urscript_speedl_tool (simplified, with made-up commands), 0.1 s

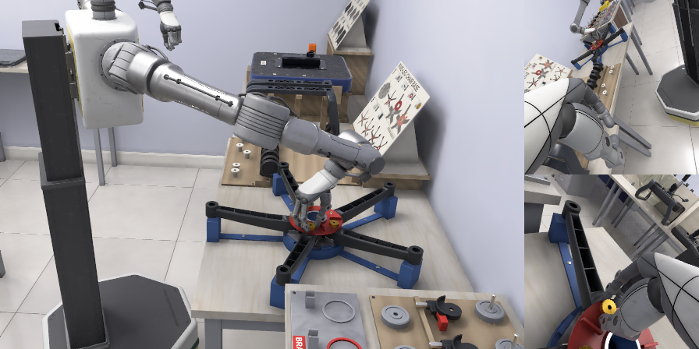R 158 748 1168, -1 100 -1, -93 -1 -38, 17, tips 16 34 134, 26 67 136, 6 67 135, -11 47 60. L -360 528 2119, 0 100 0, -54 0 84, 4, tips 17 -36 122, 19 -66 124, 7 -47 80, -11 -43 71. Base. Camera 1620, 2 46 89, 100 -4 0

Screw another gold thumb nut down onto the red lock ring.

right: speedl(in_tool([0.004, 0.003, 0.004, 0.00, 0.02, 2.20]), a=5)
right: rq_move(249)
right: set_thumb([0.000, 0.000, 0.000])
right: set_index([0.000, 0.000, 0.000])
right: set_middle([0.000, 0.000, 0.000])
right: set_ring([0.000, 0.000, 0.000])
left: speedl(in_tool([0.004, -0.004, -0.004, 0.00, 0.00, 0.00]), a=5)
left: rq_move(246)
left: set_thumb([0.000, 0.000, 0.000])
left: set_index([0.000, 0.000, 0.000])
left: set_middle([0.000, 0.000, 0.000])
left: set_ring([0.000, 0.000, 0.000])
set_base([0.000, 0.000, 0.00])
